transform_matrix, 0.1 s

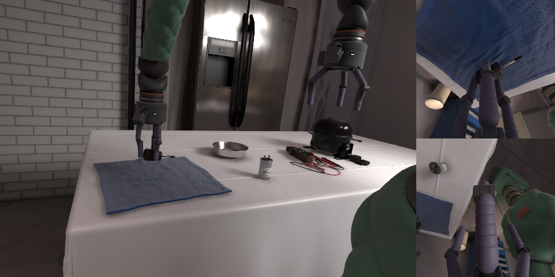R 407 -68 261, 0 0 -100, -50 -87 0, 102. L 653 326 82, 0 0 -100, -2 -100 0, 38. Camera -34 449 295, 89 -39 -22, -38 -92 9
right matrix: 0.868 -0.496 0.002 0.407 -0.496 -0.868 -0.003 -0.068 0.003 0.002 -1.000 0.261; gripper: 0.102
left matrix: 1.000 -0.017 -0.001 0.653 -0.017 -1.000 0.001 0.326 -0.001 -0.001 -1.000 0.082; gripper: 0.038

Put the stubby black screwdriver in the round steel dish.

left matrix: 1.000 -0.016 -0.003 0.653 -0.016 -1.000 -0.001 0.326 -0.003 0.001 -1.000 0.085; gripper: 0.029
